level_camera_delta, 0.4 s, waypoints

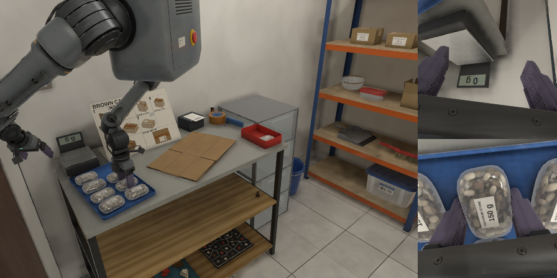R -375 696 1008, 0 100 0, 74 0 -67, 55. L -723 552 1024, -3 82 57, -100 0 -5, 94. Base. Camera 714, -2 44 90, 100 3 0

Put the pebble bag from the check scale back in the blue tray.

R500500500500500500521 L500500500 B500500500
